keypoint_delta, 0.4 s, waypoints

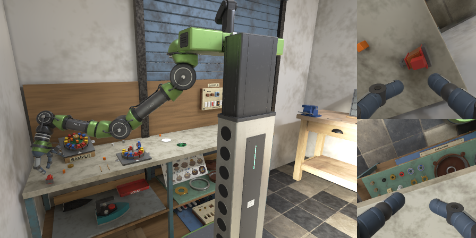R 534 420 1418, 0 100 0, -96 0 -27, 66, tips 0 -21 146, 12 104 128, -12 21 147. L -636 440 840, -5 99 13, -10 12 -99, 66, tips 0 21 146, 12 -104 128, -12 -21 146. Base. Camera 519, 0 23 97, 100 1 0

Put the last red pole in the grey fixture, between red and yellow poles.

R500500500495501499504501501t500500500i500500500m500500500 L507536504502500504500501495t500500500i500501501m500500500 B500500500
